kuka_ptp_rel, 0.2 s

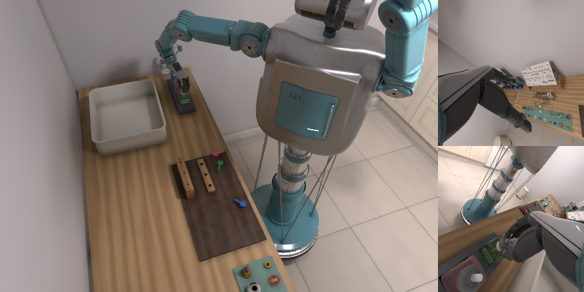R joints -1 89 -112 52 35 81 -4, -37 -633 129, 0 0 -100, 41 91 0, 27, tips 14 26 124, 24 68 125, 6 68 125. L joints 152 -8 -60 19 67 -110 27, 415 60 867, 19 0 -98, -98 0 -19, 96, tips 15 12 123, 21 -106 124, 4 -106 125. Torso joints 435. Base. Camera 1007 134 1133, -59 -31 -75, -47 88 0

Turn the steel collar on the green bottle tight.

R: PTP_REL {A1 -4.18, A2 -0.17, A3 -2.38, A4 4.80, A5 17.00, A6 0.40, A7 7.81}
R: GRIP(12.2)
R: SET_thumb({thumb_x 0.0, thumb_y -1.1, thumb_z 0.1})
R: SET_middle({middle_x 0.1, middle_y 1.1, middle_z 0.1})
